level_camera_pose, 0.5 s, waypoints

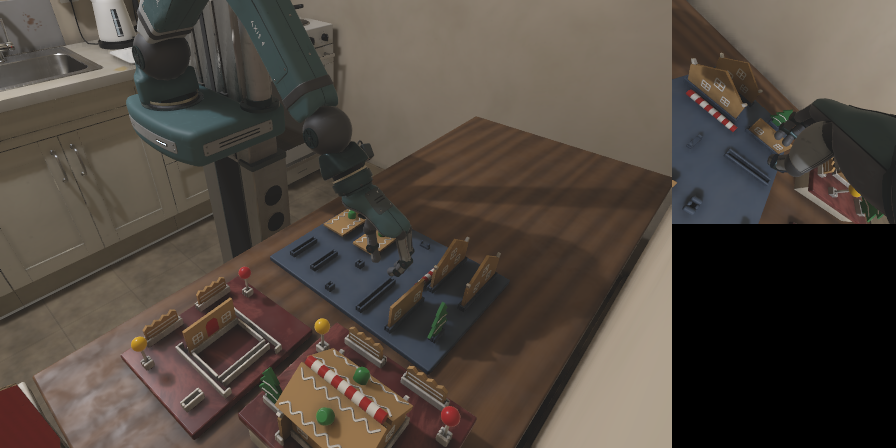R 86 486 534, 3 100 -3, 72 -4 -69, 24, tips 15 27 124, 24 66 125, 6 67 125. Base. Camera 1456, 0 61 79, 100 0 0
R521622383503600497572496431024t500500500i500500500m500500500 B500500500

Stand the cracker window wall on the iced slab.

R531625374503600496572495431024
